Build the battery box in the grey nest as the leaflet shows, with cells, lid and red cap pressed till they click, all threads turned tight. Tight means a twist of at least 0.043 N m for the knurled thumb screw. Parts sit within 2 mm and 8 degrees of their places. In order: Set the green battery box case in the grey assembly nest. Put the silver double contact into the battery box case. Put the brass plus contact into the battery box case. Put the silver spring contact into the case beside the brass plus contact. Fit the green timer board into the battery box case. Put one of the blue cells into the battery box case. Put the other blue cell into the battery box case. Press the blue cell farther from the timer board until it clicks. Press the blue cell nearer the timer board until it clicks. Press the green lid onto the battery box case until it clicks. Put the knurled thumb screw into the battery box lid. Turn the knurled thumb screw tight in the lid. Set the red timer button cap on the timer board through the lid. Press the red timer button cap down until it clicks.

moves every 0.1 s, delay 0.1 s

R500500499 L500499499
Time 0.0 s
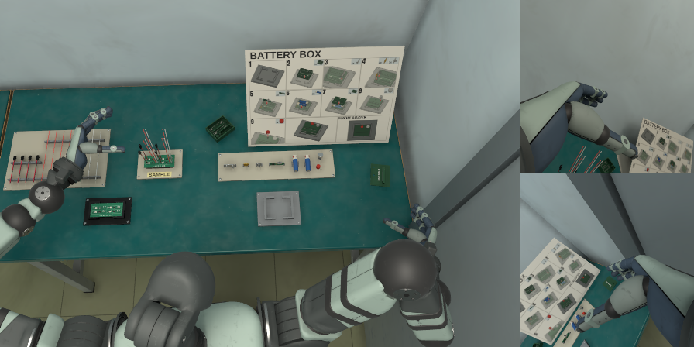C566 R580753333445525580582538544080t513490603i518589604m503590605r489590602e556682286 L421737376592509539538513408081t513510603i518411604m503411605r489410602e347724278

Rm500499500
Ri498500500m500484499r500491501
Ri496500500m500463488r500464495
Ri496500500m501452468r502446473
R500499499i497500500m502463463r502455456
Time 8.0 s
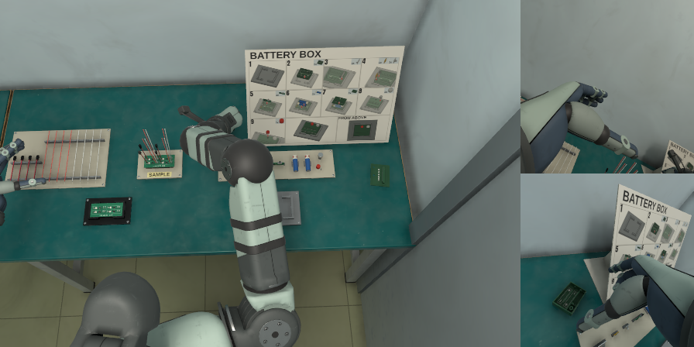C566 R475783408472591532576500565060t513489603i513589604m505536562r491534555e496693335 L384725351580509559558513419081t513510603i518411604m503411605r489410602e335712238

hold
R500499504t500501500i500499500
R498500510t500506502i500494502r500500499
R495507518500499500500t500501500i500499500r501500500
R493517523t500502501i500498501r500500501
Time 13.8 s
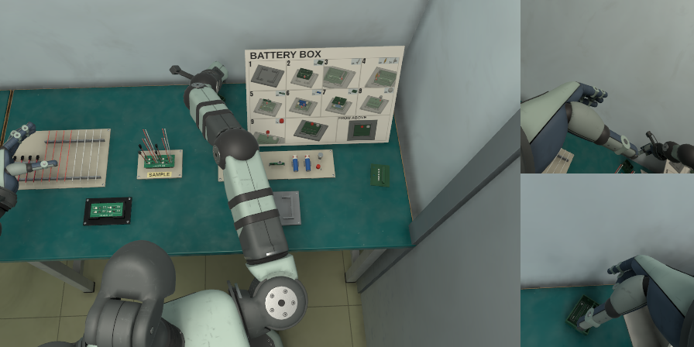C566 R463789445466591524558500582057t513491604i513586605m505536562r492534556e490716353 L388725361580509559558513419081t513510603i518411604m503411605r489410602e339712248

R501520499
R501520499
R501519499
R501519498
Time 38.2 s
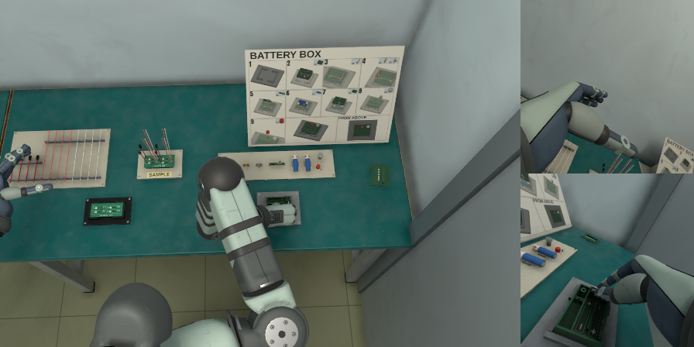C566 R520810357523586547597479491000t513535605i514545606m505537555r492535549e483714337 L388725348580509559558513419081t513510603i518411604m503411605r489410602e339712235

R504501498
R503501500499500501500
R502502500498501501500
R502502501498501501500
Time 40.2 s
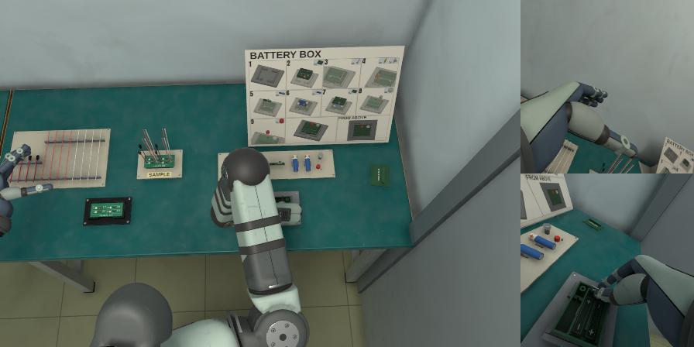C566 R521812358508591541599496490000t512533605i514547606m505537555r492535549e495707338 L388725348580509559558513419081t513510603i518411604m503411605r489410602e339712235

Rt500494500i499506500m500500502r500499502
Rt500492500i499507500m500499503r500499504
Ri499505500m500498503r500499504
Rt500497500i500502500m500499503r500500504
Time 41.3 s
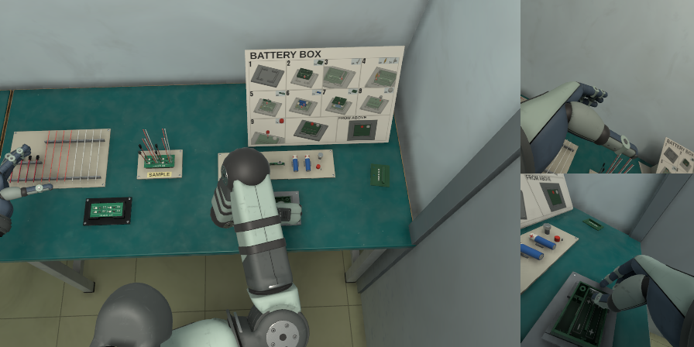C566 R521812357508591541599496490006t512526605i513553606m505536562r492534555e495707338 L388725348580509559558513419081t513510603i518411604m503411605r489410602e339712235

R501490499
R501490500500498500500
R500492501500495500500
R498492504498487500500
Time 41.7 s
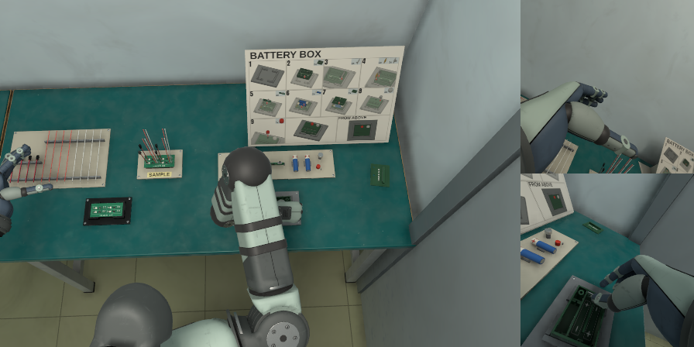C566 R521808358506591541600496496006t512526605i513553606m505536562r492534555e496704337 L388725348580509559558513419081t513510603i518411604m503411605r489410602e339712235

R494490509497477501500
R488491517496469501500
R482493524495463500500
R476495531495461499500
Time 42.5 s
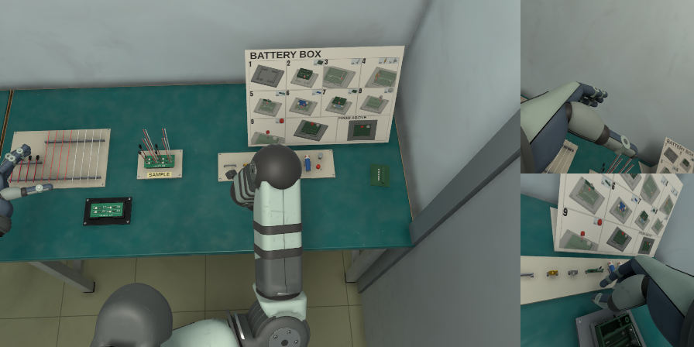C566 R500805382477596516553498585006t512526605i513553606m505536562r492534555e511695333 L388725348580509559558513419081t513510603i518411604m503411605r489410602e339712235

R475506531497461496500
R480510524498463496500
R486513517498466496500
R492515509498475497500
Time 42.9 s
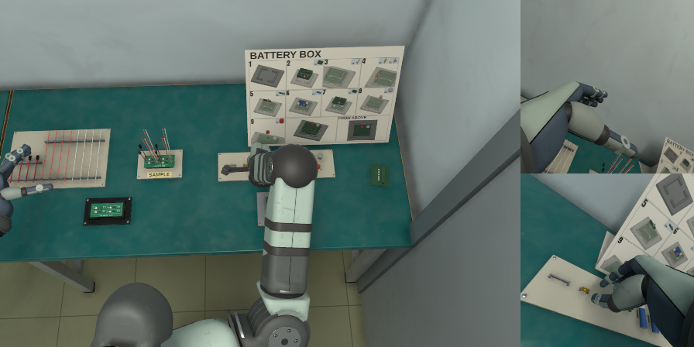C566 R492810392479598501504499600006t512526605i513553606m505536562r492534555e517700336 L388725348580509559558513419081t513510603i518411604m503411605r489410602e339712235

R496514503499486499500
R499511500500494500500
R500507499
hold
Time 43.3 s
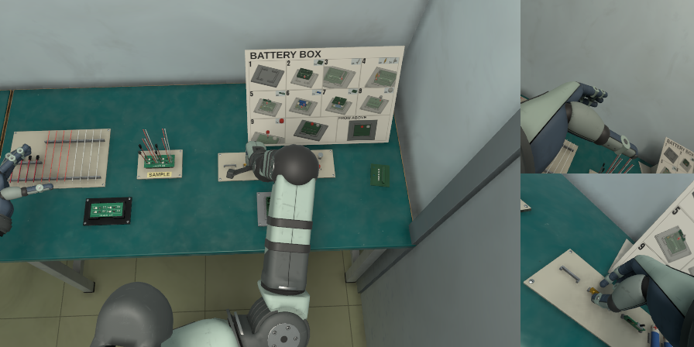C566 R492814392479598499495500600006t512526605i513553606m505536562r492534555e518705338 L388725348580509559558513419081t513510603i518411604m503411605r489410602e339712235

R500501499500500500500
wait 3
R500500499
hold
R500501499500499500500
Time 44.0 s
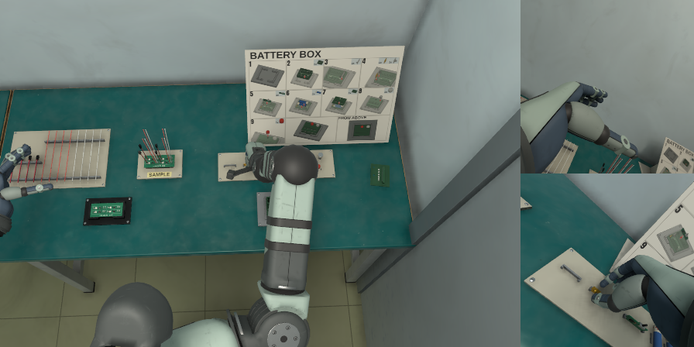C566 R491814392479598499495500600006t512526605i513553606m505536562r492534555e517705338 L388725348580509559558513419081t513510603i518411604m503411605r489410602e339712235

R500501499
Rt500504499i500496499
R500500499t500507499i500493499
hold
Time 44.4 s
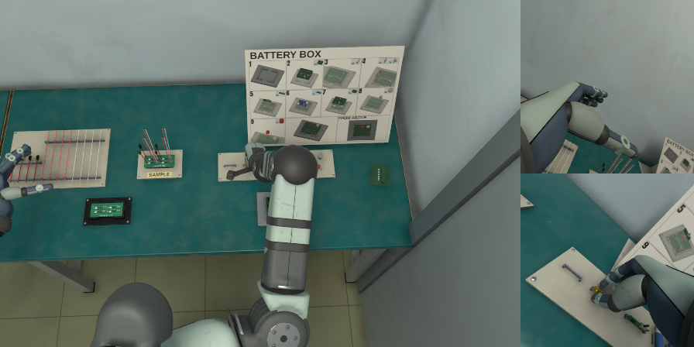C566 R491815392479598499494500600002t512529605i513550605m505536562r492534555e517706339 L388725348580509559558513419081t513510603i518411604m503411605r489410602e339712235

Rt500505500i500495500
Rt500504500i500496500
Rt500503500i500496500
R501498499
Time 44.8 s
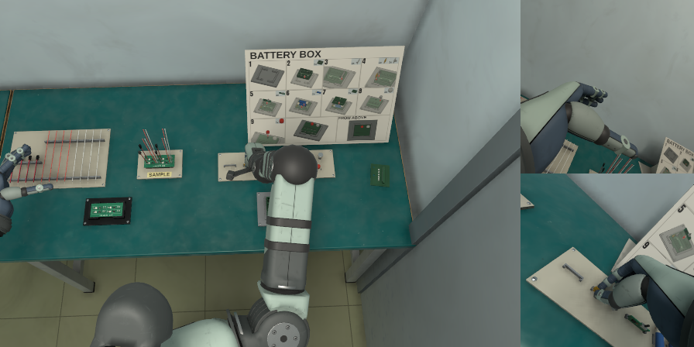C566 R491815392479598499494500600000t512533605i514546606m505536562r492534555e517706339 L388725348580509559558513419081t513510603i518411604m503411605r489410602e339712235

R501494499t501504498i501495498m500500499r500500499
R501490499t501505498m500500498r500500497
R501491499t501507498i501493498m500500497
R500493499500498500500i501494498
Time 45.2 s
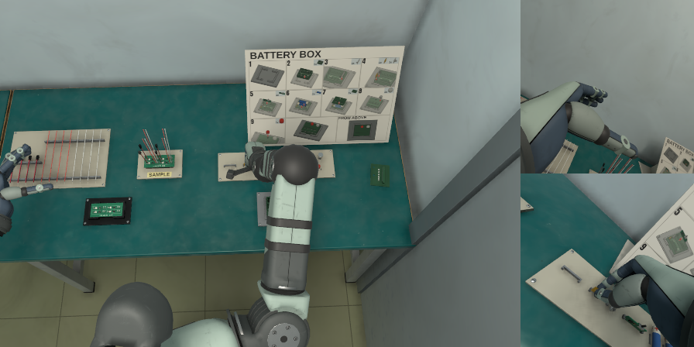C566 R491812392479598499494500600000t513534604i514544605m506536561r492534554e518703338 L388725348580509559558513419081t513510603i518411604m503411605r489410602e339712235

R501491497501493500500m500500497r500500498
R503488494502486501500r500500498
R507487487503478501500
R511489480504472502500i501497499m500501498r500501498
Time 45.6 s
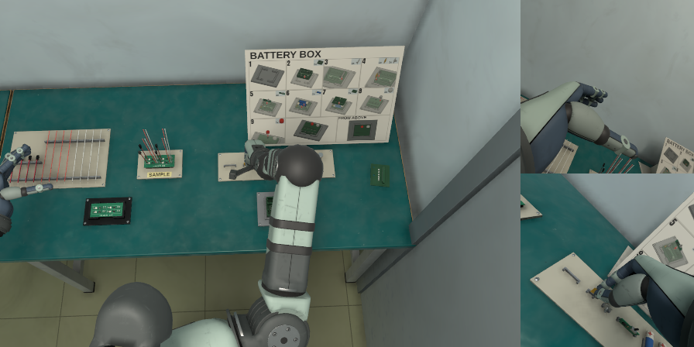C566 R492808390479598498479498598000t512533605i514542605m506536558r492534551e523701335 L388725348580509559558513419081t513510603i518411604m503411605r489410602e339712235

R514491473504469503500
R516493468504467503500
R518496464504466504500
R518497462504467504500
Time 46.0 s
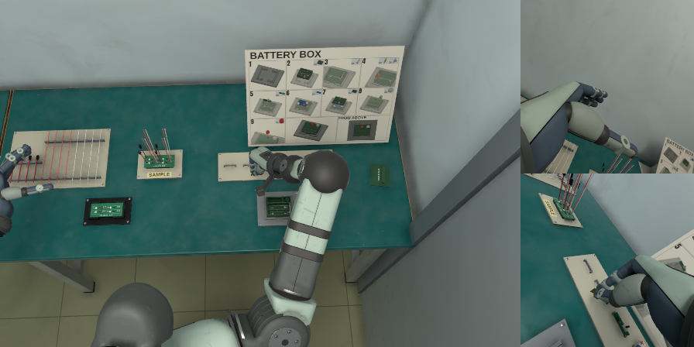C566 R499804376477597493433489574000t512533605i515542605m506537556r492535550e535702332 L388725348580509559558513419081t513510603i518411604m503411605r489410602e339712235

R518499462503467505500
R517501465502467505500
R515503471502467505500
R511504477501469505500
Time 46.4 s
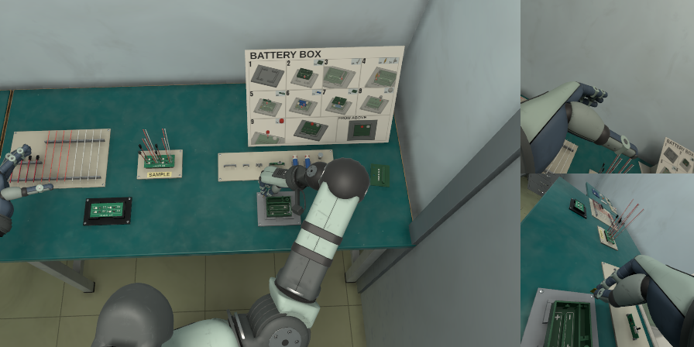C566 R505804363475596487410482538000t512533605i515542605m506537556r492535550e542707332 L388725348580509559558513419081t513510603i518411604m503411605r489410602e339712235

R508507484500474504500
R504508491500481503500
R501507496500489502500
R500504498
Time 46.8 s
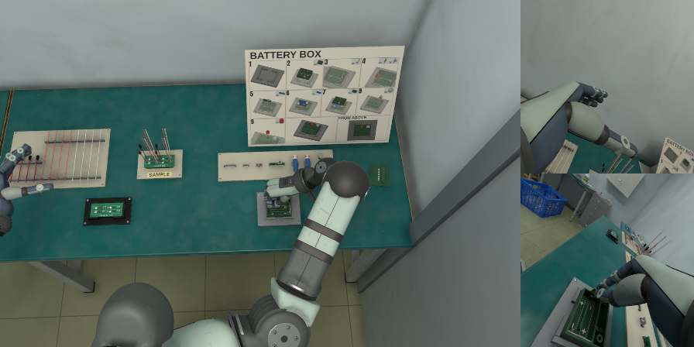C566 R508808357475595479403476504000t512533605i515542605m506537556r492535550e543715334 L388725348580509559558513419081t513510603i518411604m503411605r489410602e339712235

R500502498
hold
Rt502508498i500497499
hold
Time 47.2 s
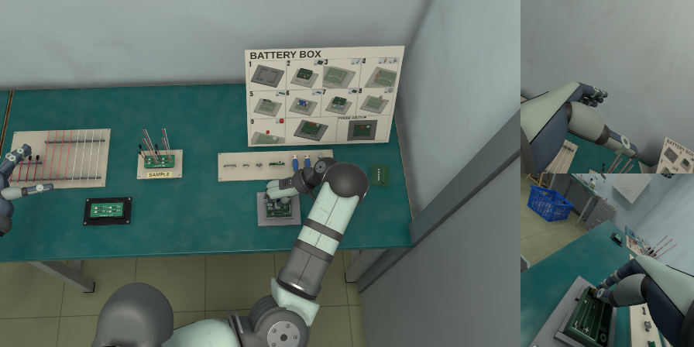C566 R508809357475594478403476504000t513533605i515542605m506537556r492535550e543715334 L388725348580509559558513419081t513510603i518411604m503411605r489410602e339712235

hold
hold
hold
R499498499
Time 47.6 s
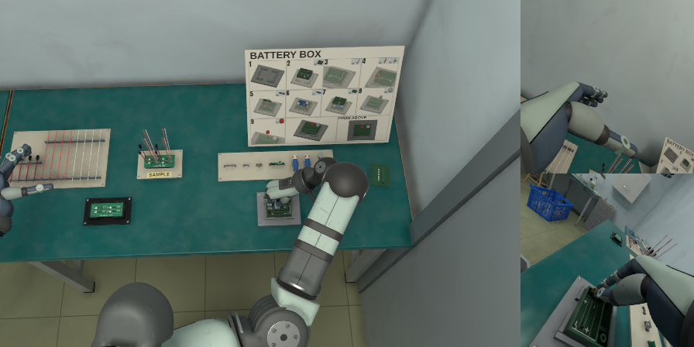C566 R508809357475594478403476504000t513534605i514543605m506537556r492535550e543715334 L388725348580509559558513419081t513510603i518411604m503411605r489410602e339712235

hold
hold
hold
R500500499499502501500
R500500499497505502500
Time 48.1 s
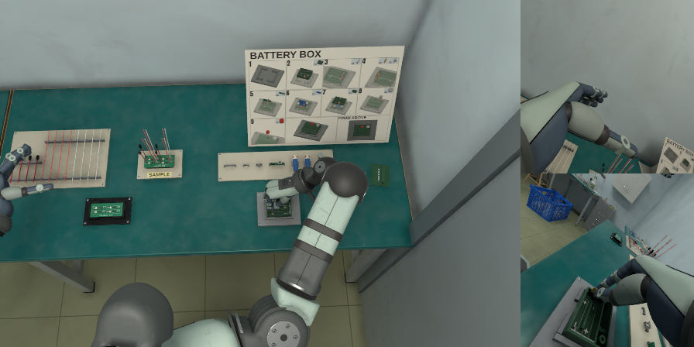C566 R508808357475594478403475505000t513534605i514543606m506537556r492535550e543715334 L388725348580509559558513419081t513510603i518411604m503411605r489410602e339712235

R501501499497506502500
R501501498498505502500
R499502498499503502500
R498502498
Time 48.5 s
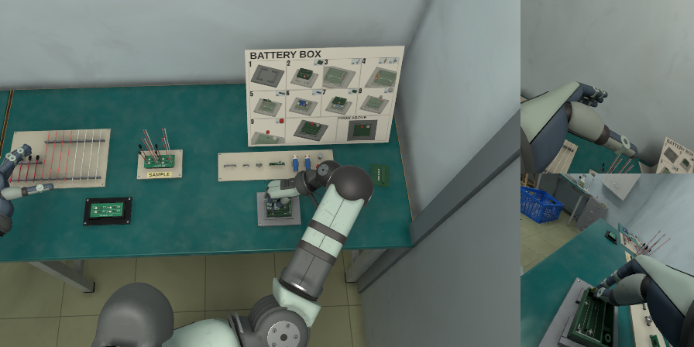C566 R508809357470593477405473513000t513534605i514543606m506537556r492535550e546717333 L389725348580509559558513419081t513510603i518411604m503411605r489410602e339712235

R498502497
R498501496
R498500497
R498500498
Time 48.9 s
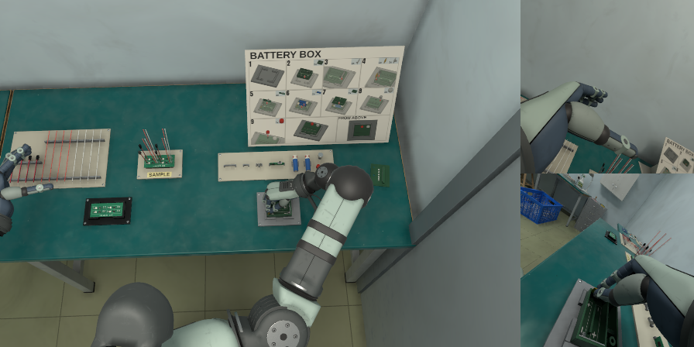C566 R507810356470593477405472513000t513534605i514543606m506537556r492535550e545718334 L388725348580509559558513419081t513510603i518411604m503411605r489410602e339712235

R498501499500500499500
R498502499500500498500
R498501500500500494500
R498500500500500491500
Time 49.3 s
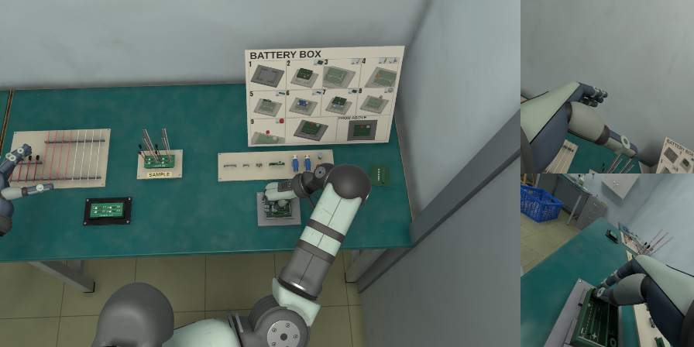C566 R506811356476594477403478513000t513534605i514543606m506537556r492535550e543716335 L389725348580509559558513419081t513510603i518411604m503411605r489410602e339712235

R498499500501500490500
R499499499501500492500
hold
R501500499500500498500
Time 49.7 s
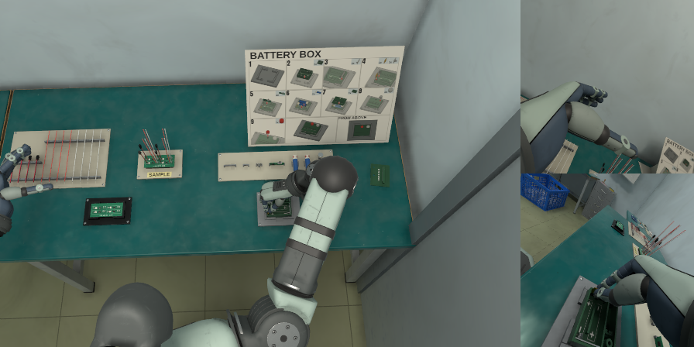C566 R506811356485596477402487513000t513534605i514543606m506537556r492535550e537711336 L388725348580509559558513419081t513510603i518411604m503411605r489410602e339712235

hold
hold
hold
hold
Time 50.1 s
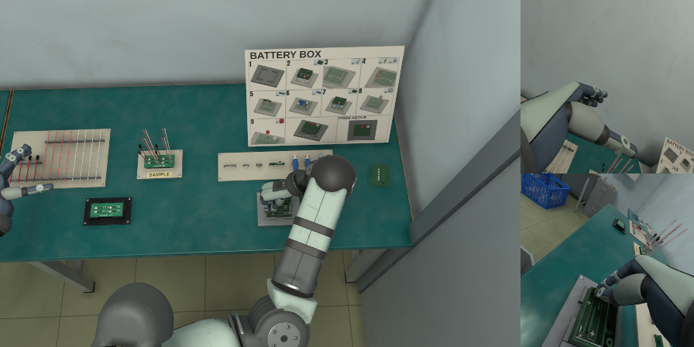C566 R506811356485596477402488513000t513534605i514543606m506537556r492535550e536711336 L388725348580509559558513419081t513510603i518411604m503411605r489410602e339712235

R500499499
Rt501506498i500497499
Rt500502500i500499500
Rt500499500i500501500
hold
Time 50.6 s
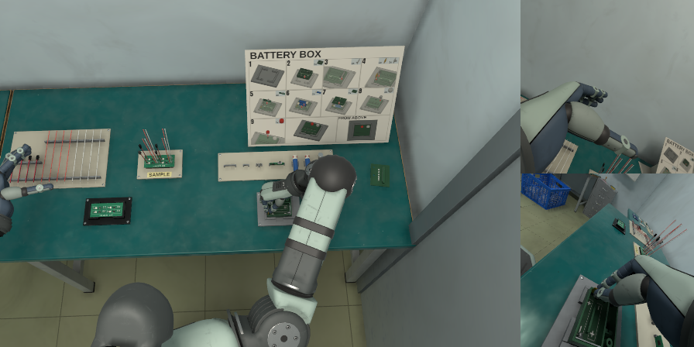C566 R506811356485596477402488513000t513533605i514544606m506537556r492535550e536711336 L388725348580509559558513419081t513510603i518411604m503411605r489410602e339712235

Rt500499499i500501500
Ri500502501
Rt500498500i499505501
Rt501494499i499511500m500500502r500499502
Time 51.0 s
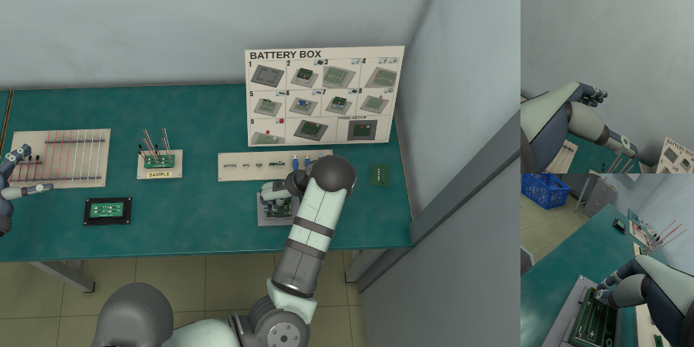C566 R506811356485596477402488513000t512531605i514545606m506537556r492535550e536711336 L388725348580509559558513419081t513510603i518411604m503411605r489410602e339712235

Rt500493500m500499504r500499504
Rt500496499i499506499m500500505r500499504
Rt500498500m500500502r500500504
Rm500500502
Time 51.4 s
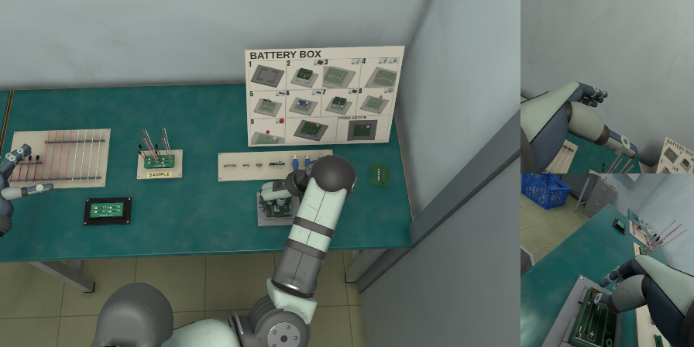C566 R506811356485596477402488513006t513526604i513553605m506537560r492534554e536711336 L388725348580509559558513419081t513510603i518411604m503411605r489410602e339712235

R500498499
R500494499
R500490499500501500500t500501500m500500501
R500490499500502500500
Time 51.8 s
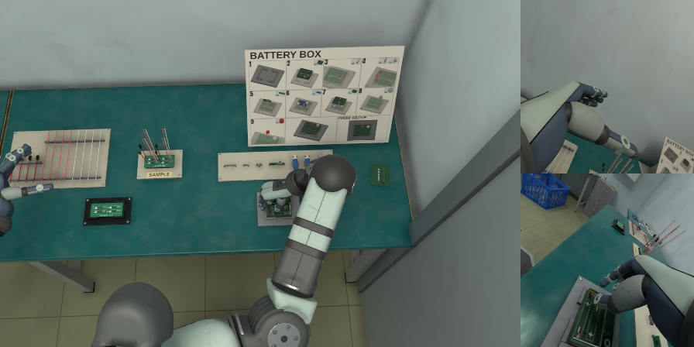C566 R506808356485596477402488514006t513526604i513553605m506537562r492534555e536709335 L388725348580509559558513419081t513510603i518411604m503411605r489410602e339712235

R500492501500505500500
R499492507500514499500e507490493
R498492513500523498500
R497493522500530497500
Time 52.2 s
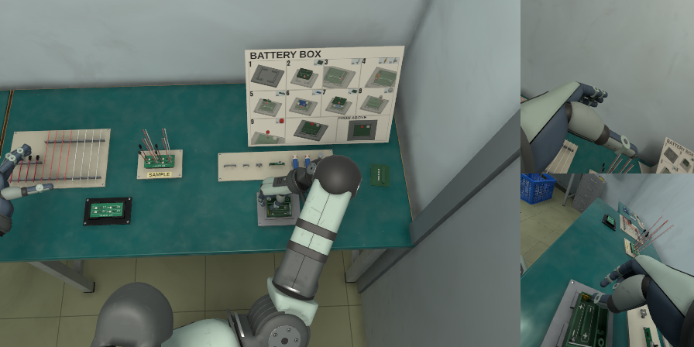C566 R506805361482597481408490538006t513526604i513553605m506537562r492534555e538704332 L388725348580509559558513419081t513510603i518411604m503411605r489410602e339712235

R497495531500535497500
R495497539500537497500
R494499544499537497500
R493502544499537497500
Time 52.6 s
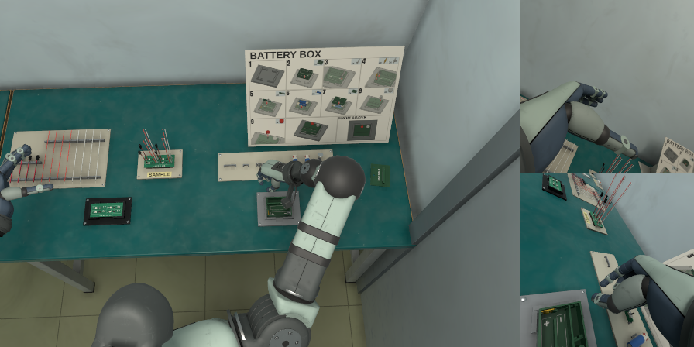C566 R503805379479597490441495581006t513526604i513553605m506537562r492534555e536701331 L388725348580509559558513419081t513510603i518411604m503411605r489410602e339712235

R494506541499537497500
R495509532498535498500
R497512522498531498500
R498514512499522498500
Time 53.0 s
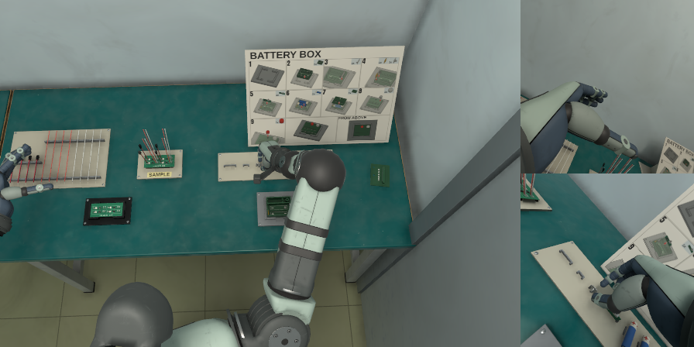C566 R501809392479598498486499599006t513526604i513553605m506537562r492534555e527702335 L388725348580509559558513419081t513510603i518411604m503411605r489410602e339712235

R499514505500513499500
R500511501500507500500
R501507500
R501503499
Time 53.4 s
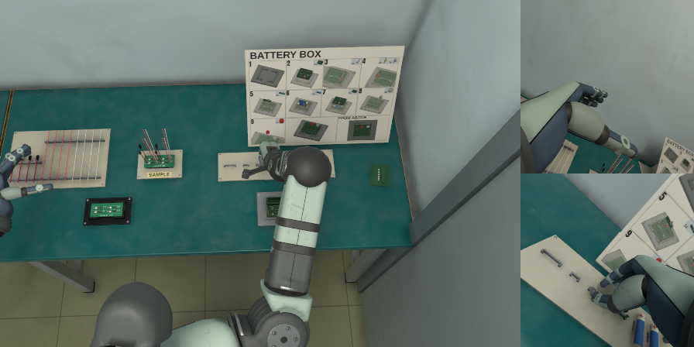C566 R501814393479598499495500600006t513526604i513553605m506537562r492534555e524705337 L388725348580509559558513419081t513510603i518411604m503411605r489410602e339712235

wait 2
R500499499
hold
R500500500
hold
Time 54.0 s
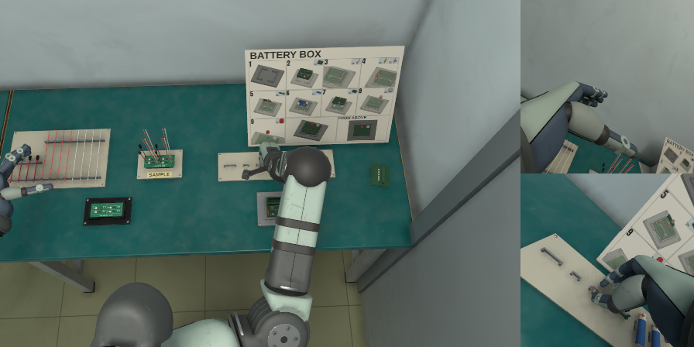C566 R501814393479598499495500600006t513526604i513553605m506537562r492534555e523705337 L388725348580509559558513419081t513510603i518411604m503411605r489410602e339712235

R500501500
R500501500499500500500
hold
R501500499t500501500i500499500
